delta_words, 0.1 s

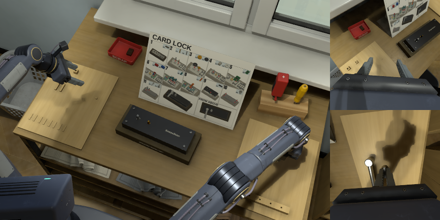R 422 1311 544, 0 100 0, 93 0 -37, 8. L -317 1184 816, 52 83 23, 40 0 -91, 68. Base. Camera 1413, 1 87 49, 100 -1 0

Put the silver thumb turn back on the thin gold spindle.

R left 37 up 12 away 12 tipaway 0 close 8 L right 0
